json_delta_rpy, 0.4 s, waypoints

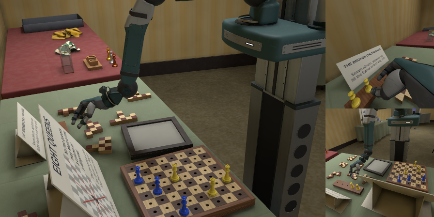R 677 -213 97, 70 29 -65, 38 -92 0, 13, tips 15 27 124, 16 67 125, 7 44 74. Base. Camera 772 936 686, -32 -84 -44, -93 38 -3

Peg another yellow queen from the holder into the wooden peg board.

{"arm": {"position": {"x": 7.2, "y": -13.7, "z": -0.5}, "rotation": {"roll": 0.0, "pitch": 0.2, "yaw": -0.5}, "thumb": {"thumb_x": 0.0, "thumb_y": 0.1, "thumb_z": 0.0}, "index": {"index_x": -0.4, "index_y": 0.0, "index_z": -0.2}, "middle": {"middle_x": -0.1, "middle_y": -0.4, "middle_z": -0.6}}}
